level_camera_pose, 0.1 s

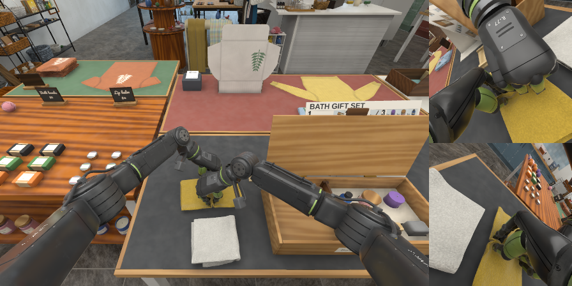R -22 618 366, -1 100 8, -100 -1 2, 3, tips 15 27 124, 23 45 124, 6 45 125, -10 40 62, -21 40 56. L -14 617 449, 1 100 -7, -100 1 0, 3, tips 16 -33 124, 25 -51 126, 7 -52 124, -9 -40 58, -21 -40 53. Base. Head 0 43. Camera 637, 0 68 73, 100 0 0
R495655341499600508400499502003t500500500i500500500m500500500r500500500l500500500 L496654362501600493400501500003t500500500i500500500m500500500r500500500l500500500 B500500500 E500500

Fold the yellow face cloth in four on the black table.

R495656341499600508400499502000t505538484i494485492m497484489r500500497l500501498 L496655362501600493400501500000t503462482i492521490m498514492r500499499l500499499
